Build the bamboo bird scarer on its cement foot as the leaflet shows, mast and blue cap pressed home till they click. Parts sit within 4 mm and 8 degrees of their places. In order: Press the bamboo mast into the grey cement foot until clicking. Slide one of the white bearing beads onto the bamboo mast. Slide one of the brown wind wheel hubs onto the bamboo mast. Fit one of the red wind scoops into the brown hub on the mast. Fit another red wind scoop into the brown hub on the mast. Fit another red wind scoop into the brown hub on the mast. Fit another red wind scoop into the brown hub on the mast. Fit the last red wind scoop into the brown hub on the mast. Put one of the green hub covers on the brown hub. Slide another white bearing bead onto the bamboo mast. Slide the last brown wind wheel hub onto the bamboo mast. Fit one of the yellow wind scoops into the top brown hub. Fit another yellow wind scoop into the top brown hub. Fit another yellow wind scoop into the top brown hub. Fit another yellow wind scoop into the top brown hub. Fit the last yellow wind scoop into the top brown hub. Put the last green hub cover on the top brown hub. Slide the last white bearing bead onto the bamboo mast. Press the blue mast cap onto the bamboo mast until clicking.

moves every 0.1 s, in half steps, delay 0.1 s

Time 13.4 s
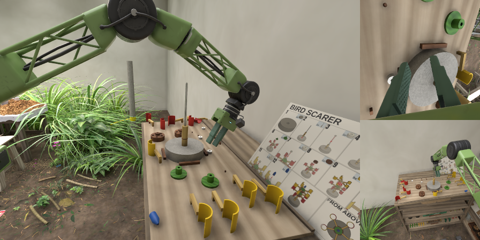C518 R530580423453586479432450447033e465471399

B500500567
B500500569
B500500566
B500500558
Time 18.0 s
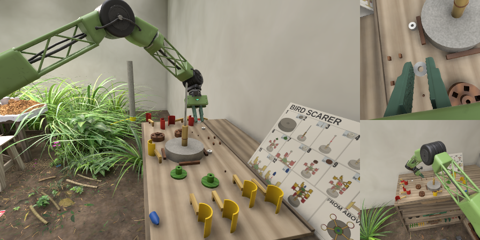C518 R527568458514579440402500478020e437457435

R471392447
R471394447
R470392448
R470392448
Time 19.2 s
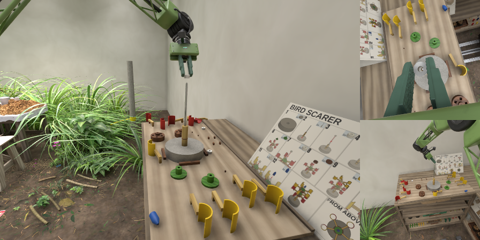C518 R509517427513579440402500479020e413419408

R500500500
hold
hold
hold
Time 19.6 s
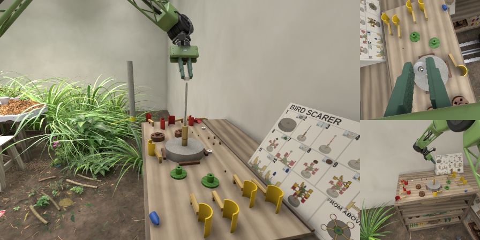C518 R509517427513579440402500479020e413419408

R500512500
R502526499
R502538499
R500546500
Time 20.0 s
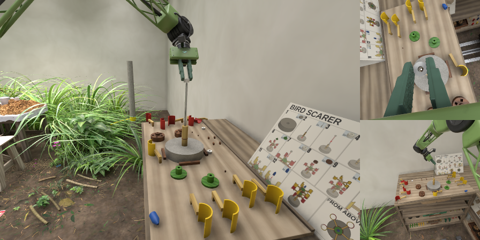C518 R509520427513579440402500479020e414420408

R500562500
R500578500
R500584500
R500584500
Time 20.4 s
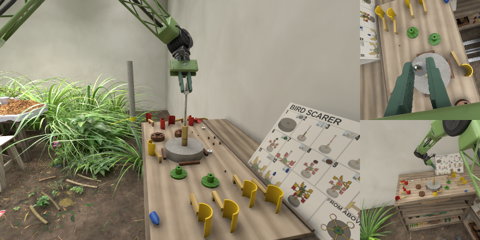C518 R510535427513579440402500479020e419425412

R500584500500500500500
R500586500
R501582502
R501576502
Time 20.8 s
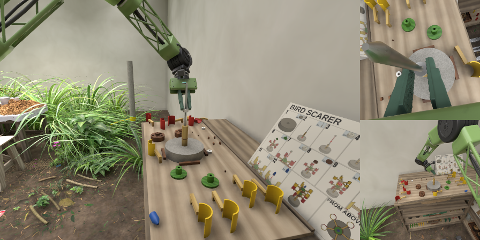C518 R510554427513578439402500479020e426433416

R498560501
R500538500
R500516500
R500506500
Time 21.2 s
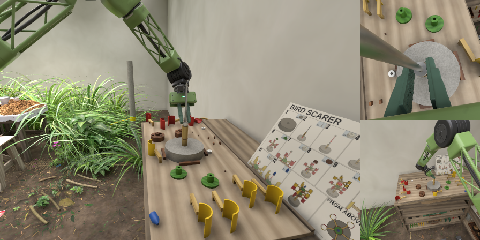C518 R510565427513579440402500479020e429438418

hold
hold
R500500500500500500512
hold
hold
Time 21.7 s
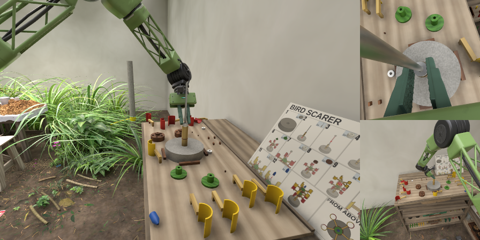C518 R510565427513579440402500479025e429438418

hold
R499490505
R495474519
R480468544500498500500
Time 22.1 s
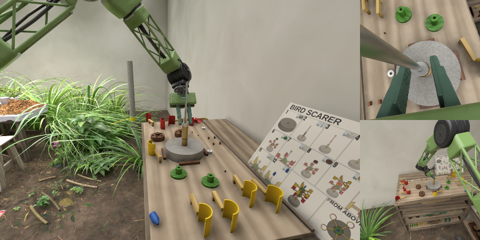C518 R509563428513579440402500479032e428437419

R458480571500496500500
R437502586500494500500
R425526586500492500500
R420544581501490502500
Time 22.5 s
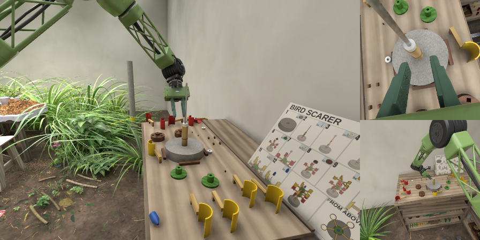C518 R499561443516579440403501475032e420436428

R419556580501490502500
R422560576500492500503
R424562572500492500500
R440558556501494502500
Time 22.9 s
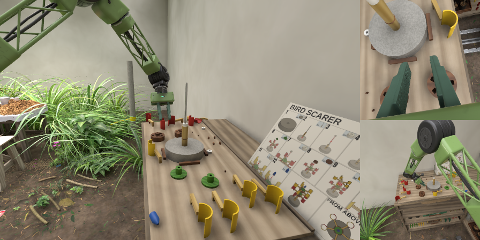C518 R482573460520578441405500469035e413440442

R464548530501496502500
R485534511
hold
hold
